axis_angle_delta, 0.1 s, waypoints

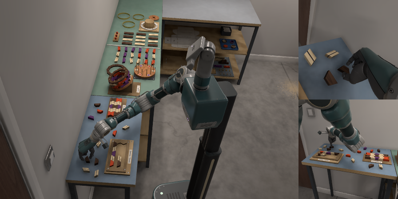R 641 -46 29, 4 0 -100, 97 24 4, 14, tips 15 26 125, 15 67 126, 7 43 74, -10 40 66, -21 39 60. Base. Camera 570 1023 1433, -18 -72 -67, -98 20 5

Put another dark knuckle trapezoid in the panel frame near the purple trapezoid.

position: -0.1 0.0 -0.9; rotation: -0.13 -0.04 -0.99 0.6; gripper: 0.5; thumb: 0.0 0.6 0.0; index: 0.1 -0.7 0.0; middle: 0.0 0.0 -0.1; ring: 0.0 -0.1 0.0; little: 0.0 0.0 0.0
base: 0.0 0.1 0.0
